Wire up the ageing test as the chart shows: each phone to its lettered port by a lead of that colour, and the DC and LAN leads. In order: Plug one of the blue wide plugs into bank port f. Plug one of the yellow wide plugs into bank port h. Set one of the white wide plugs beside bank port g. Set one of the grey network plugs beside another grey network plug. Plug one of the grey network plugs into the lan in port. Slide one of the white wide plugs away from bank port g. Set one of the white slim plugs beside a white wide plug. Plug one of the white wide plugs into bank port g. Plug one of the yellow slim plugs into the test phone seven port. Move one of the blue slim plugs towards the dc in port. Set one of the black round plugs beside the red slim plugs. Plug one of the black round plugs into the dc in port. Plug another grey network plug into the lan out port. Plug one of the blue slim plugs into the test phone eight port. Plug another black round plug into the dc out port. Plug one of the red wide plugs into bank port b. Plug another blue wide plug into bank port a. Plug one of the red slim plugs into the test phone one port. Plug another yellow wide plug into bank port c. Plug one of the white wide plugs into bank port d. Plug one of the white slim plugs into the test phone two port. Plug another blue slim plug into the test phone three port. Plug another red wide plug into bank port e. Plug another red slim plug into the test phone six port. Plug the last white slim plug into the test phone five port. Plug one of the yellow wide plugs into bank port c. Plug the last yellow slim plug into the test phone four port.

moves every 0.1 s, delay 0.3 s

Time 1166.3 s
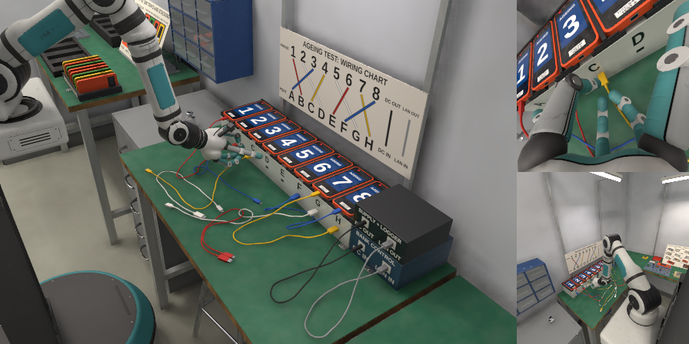C535 R484699566567560543452580464021t500481646i613463629m511515646r489515646l391465633e410564535

R490491493479472499500
R490492493480472498500
R488493493482471498500
R487493492483470498500
R487494491484469497500
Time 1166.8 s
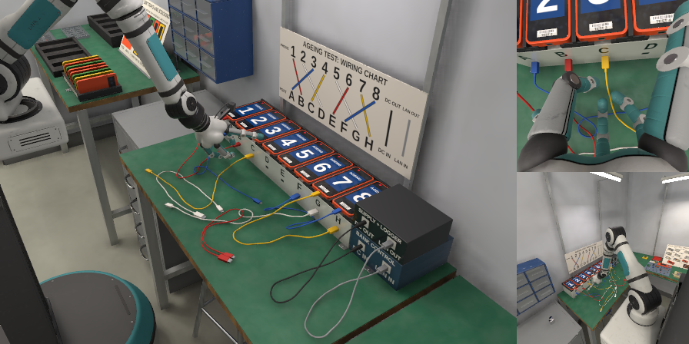C535 R478693563546580537475552419028t500478646i613463629m513518646r487518646l391465633e401553534

R487495491485469497500
R487496490486468497500
R487496489486468497500
R487497488486468498500
R487498487487468498500
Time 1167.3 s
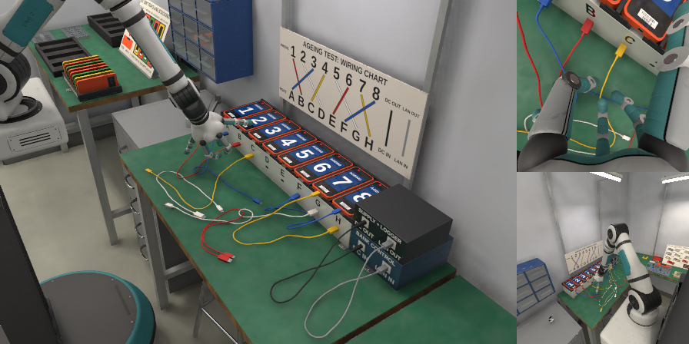C535 R471690558532589532528523407028t500478646i613463629m513518646r487518646l391465633e397548533

R488498487487468498500
R488499487487468498500
R489499487486468498500
R489499487486468499500
R490499487486468499500
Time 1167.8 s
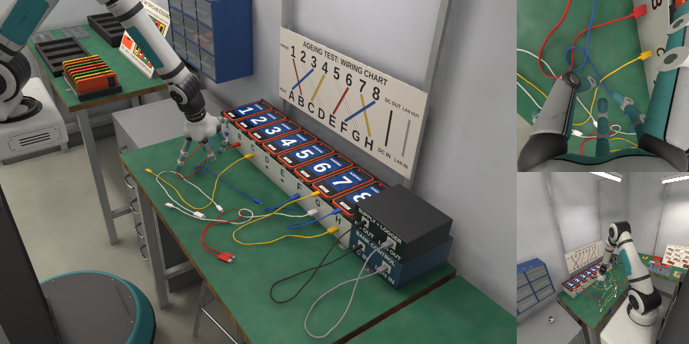C535 R464689552519595524578500437028t500478646i613463629m513518646r487518646l391465633e394546532

R491500487486468499500
R491501487486468499500
R492501487486468499500
R492501487486468500500
R492501487487468500500
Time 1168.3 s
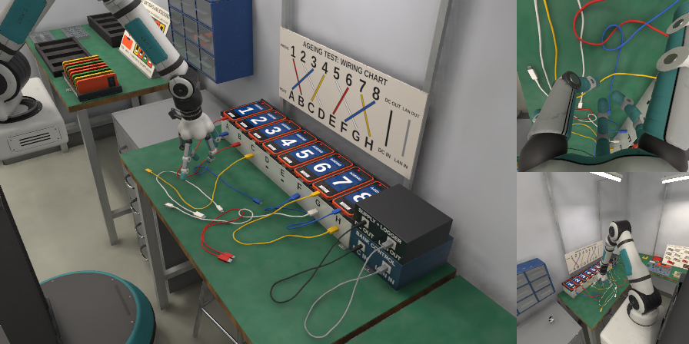C535 R459689544512599508599488494028t500478646i613463629m513518646r487518646l391465633e392545533

R493502487487468500500
R494502488487468500500
R494503488487468501500
R494503488487468502500
R495503489486469502500
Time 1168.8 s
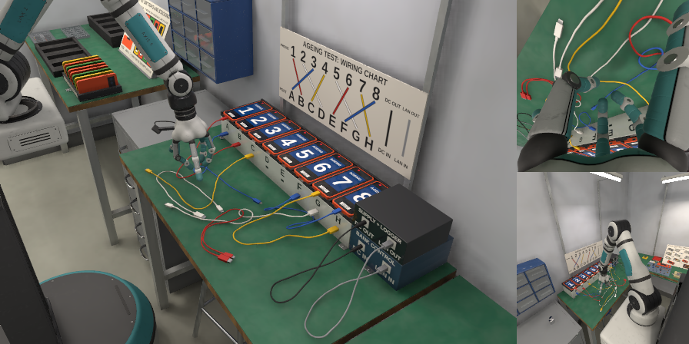C535 R455691537514599491584494555028t500478646i613463629m513518646r487518646l391465633e391544535

R496503490486469502500
R495504491486469503500
R495505491485469504500
R495506492484469504500
R495506493483469504500
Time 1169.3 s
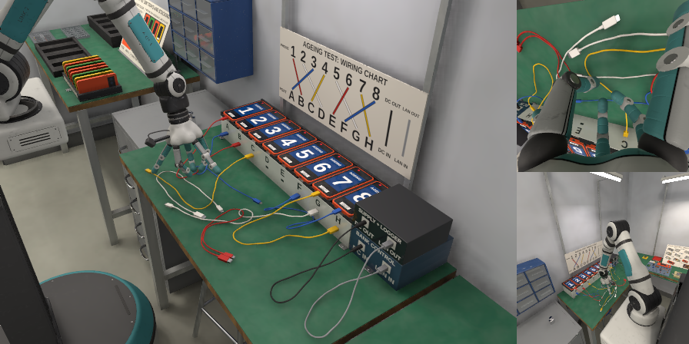C535 R453693531520595477538515592028t500478646i613463629m513518646r487518646l391465633e391544536

R495506494482470503500
R495507494481471503500
R495508495480472503500
R495507495481475503500
R495505497485481502500
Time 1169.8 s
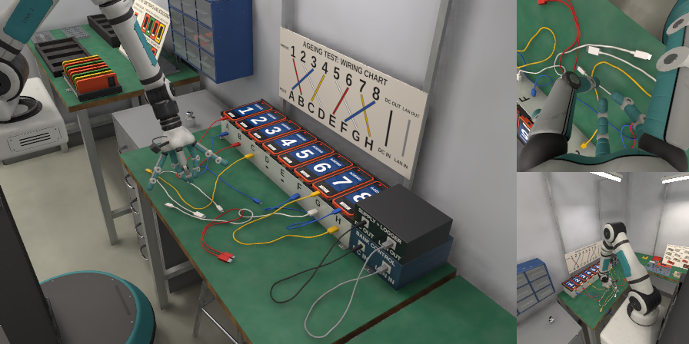C535 R451696526531588463481544588028t500478646i613463629m513518646r487518646l391465633e394547540

R496504498490487501500
hold
R499500498499498500500
R499499499500500500500
hold
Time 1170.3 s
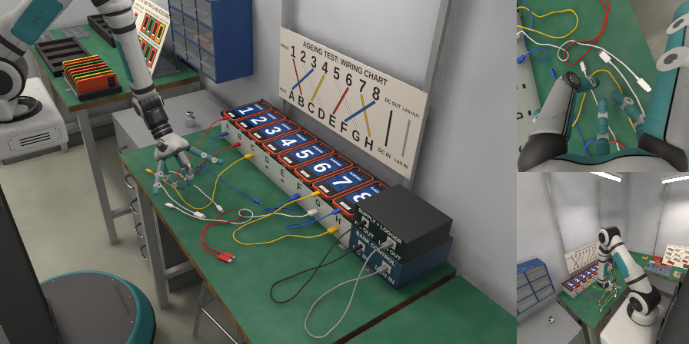C535 R449699525544577454448564557028t500478646i613463629m513518646r487518646l391465633e398552546

hold
hold
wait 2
R499500500 B500499500
R498500501 B500498500
R498499501 B500497500
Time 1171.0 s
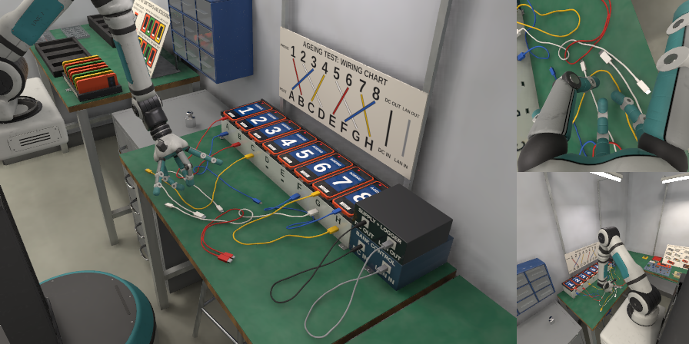C535 R449699524544577453447564555028t500478646i613463629m513518646r487518646l391465633e398552546

R498499502 B500496500
R498499503 B500496500
R497500503 B500496500
R497500503 B500496500
R496499503 B500495500
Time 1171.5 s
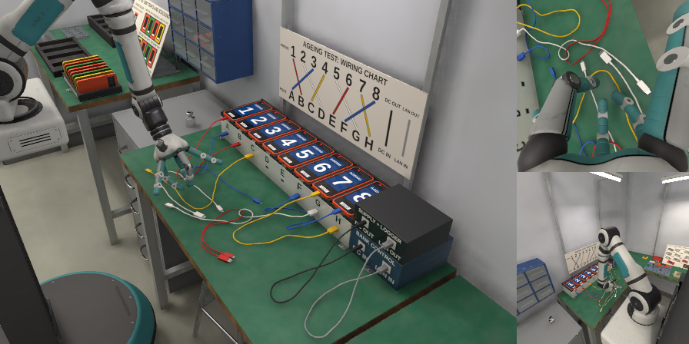C535 R449699524544577453447564555028t500478646i613463629m513518646r487518646l391465633e399552546

R496499504 B500494500
R496499504 B500493500
R496500505 B500493500
R496500505 B500493500
R496500506 B500492500
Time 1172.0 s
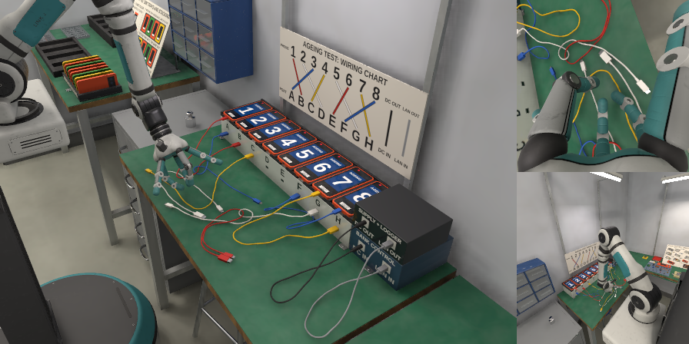C535 R449699524544577453447564555028t500478646i613463629m513518646r487518646l391465633e399552546

R495499506 B500492500
R495499506 B500491500
R495499507 B500491500
R495500508 B500490500
R494500508 B500490500
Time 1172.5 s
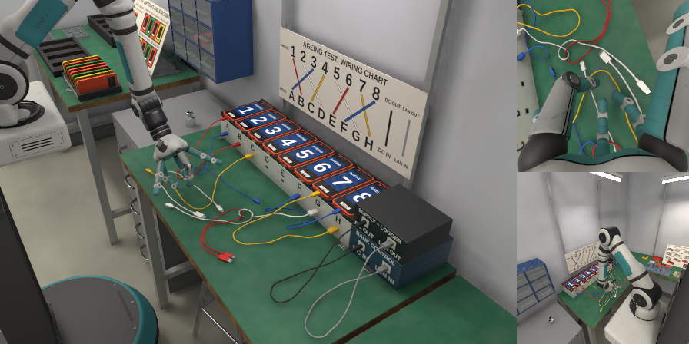C535 R449699524544577453447564555028t500478646i613463629m513518646r487518646l391465633e400552545

R494499508 B500489500
R494499508 B500489500
R493500508 B501488501
R493500509 B501488501
R494499510 B500487500
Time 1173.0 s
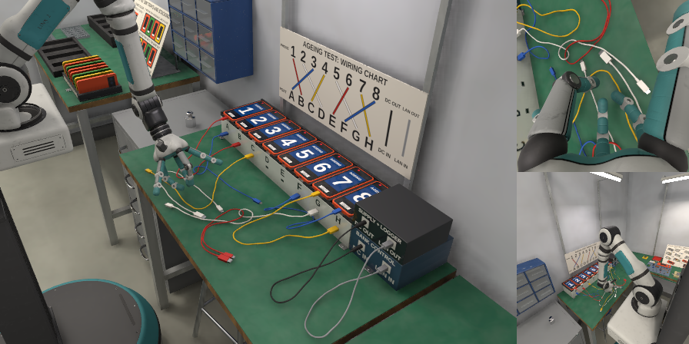C535 R449699524545576453447564555028t500478646i613463629m513518646r487518646l391465633e401552544

R493499510 B500487500
R492499510 B500487500
R493500510 B500487500
R493500510 B500486500
R492499511 B500485500
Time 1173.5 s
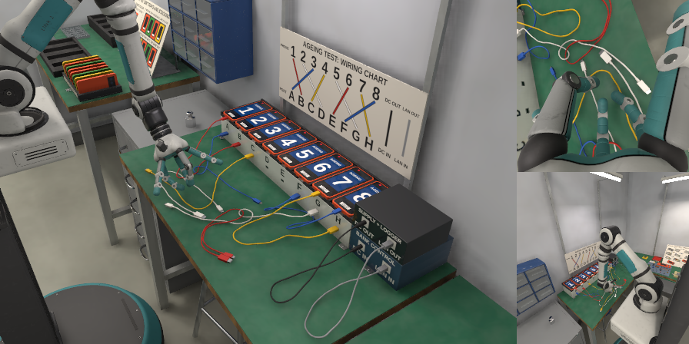C535 R449699525545577453447564555028t500478646i613463629m513518646r487518646l391465633e402552542

R492499511 B500485500
R492499511 B500485500
R492500512 B500485500
R492500512 B500484500
R492499512 B500484500
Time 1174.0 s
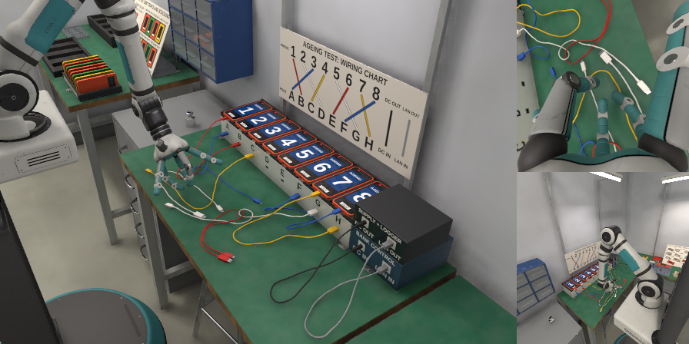C535 R449699524545576453447564555028t500478646i613463629m513518646r487518646l391465633e403552541

R491499512 B500484500
R491499513 B500484500
R491500512 B501484501
R491500512 B501483501
R491500513 B500483500
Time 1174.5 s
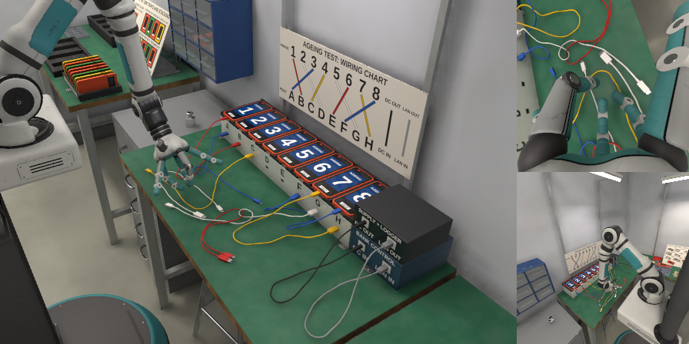C535 R449699524545576453447564555028t500478646i613463629m513518646r487518646l391465633e404552538

R491499512 B500483500
R491499513 B500483500
R491499514 B500482500
R491499513 B500482500
R491499513 B500482500
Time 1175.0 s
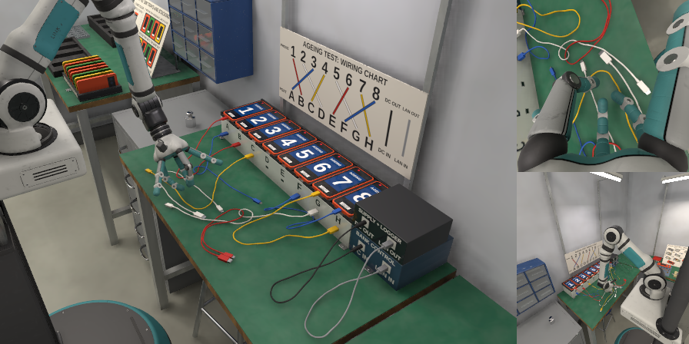C535 R449699524545576453447564555028t500478646i613463629m513518646r487518646l391465633e405552535

R491500514 B500483500
R490500514 B500483500
R490499514 B500482500
R491499513 B500482500
R491499512 B501482500
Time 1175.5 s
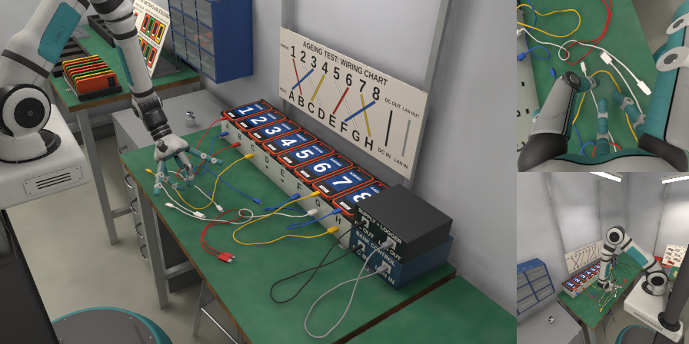C535 R449699524545576454447564555028t500478646i613463629m513518646r487518646l391465633e405553532

R490500514 B501482500
R491500514 B500482501
R491499513 B500482501
R490499513 B500482500
R491499514 B500482500
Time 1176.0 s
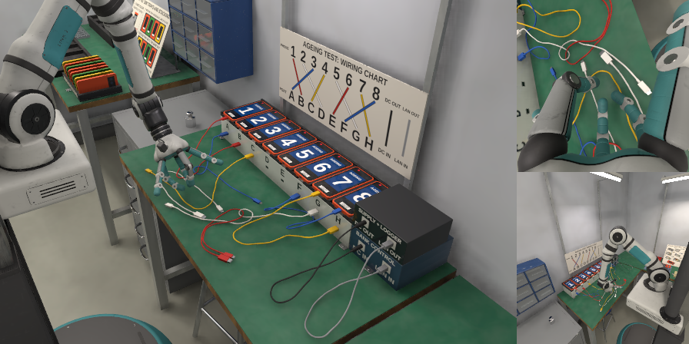C535 R449699524545576454447564555028t500478646i613463629m513518646r487518646l391465633e406554528

R491500513 B500483500
R491499513 B500483500
R491499514 B500483500
R491499513 B500483500
R491500512 B500483500
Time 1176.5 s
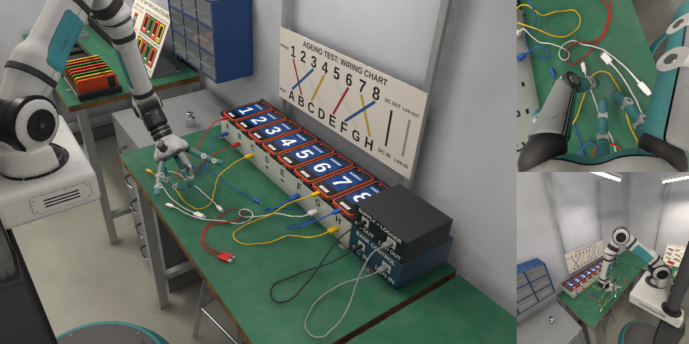C535 R449699524545576454447564555028t500478646i613463629m513518646r487518646l391465633e406555523

R491500512 B500483500
R491499513 B500483500
R491499513 B500483500
R491499512 B501484501
R491499512 B501484501
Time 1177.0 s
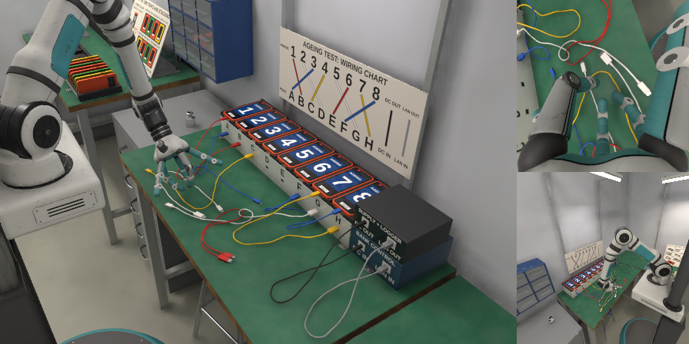C535 R449699524545576454447564555028t500478646i613463629m513518646r487518646l391465633e407557518

R492499512 B500484500
R492499511 B500485500
R492499511 B500485500
R492500511 B500485500
R493499511 B500485500
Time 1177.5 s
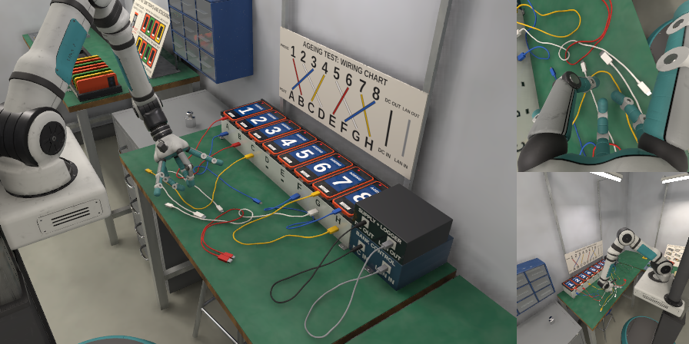C535 R449699524545576454447564555028t500478646i613463629m513518646r487518646l391465633e408558514

R493499510 B500486500
R492499510 B500487500
R492499510 B500487500
R493499509 B500487500
R494499509 B500487500
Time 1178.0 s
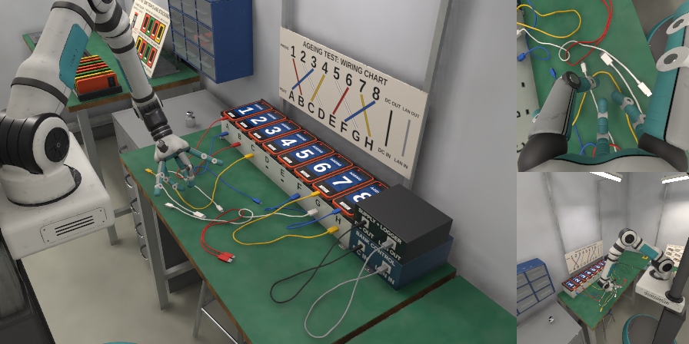C535 R449699524545577454447564555028t500478646i613463629m513518646r487518646l391465633e410560509

R493499509 B500488500
R493500509 B500488500
R494499508 B500488500
R495499507 B500489500
R495499507 B500490500
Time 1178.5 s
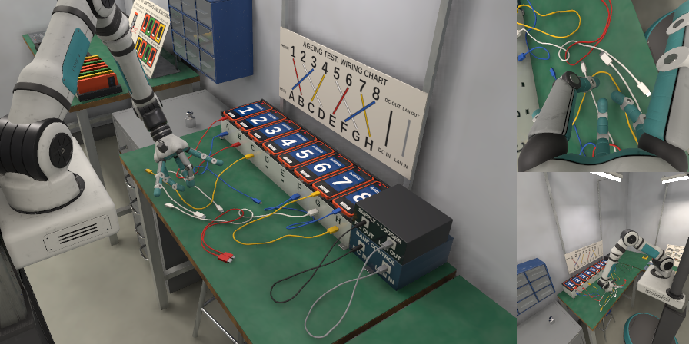C535 R449699524545577454447564555028t500478646i613463629m513518646r487518646l391465633e410561505

R494500508 B500490500
R494499507 B500490501
R495499506 B500491501
R496499505 B501492500
R496499505 B501492500
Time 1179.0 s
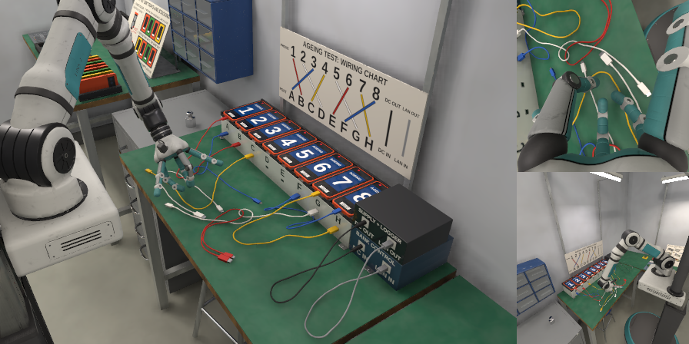C535 R449699524545577454447564555028t500478646i613463629m513518646r487518646l391465633e412563502

R496499506 B500492500
R496499505 B500493500
R496499503 B500494500
R497499503 B500494500
R497499503 B500494500
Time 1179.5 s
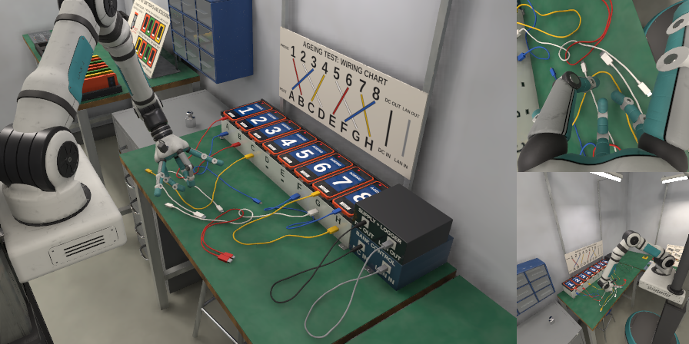C535 R449699524545577454447564555028t500478646i613463629m513518646r487518646l391465633e413564500

R497499503 B500495500
R498499503 B500496500
R498499502 B500497500
R498499501 B500497500
R498499501 B500497500
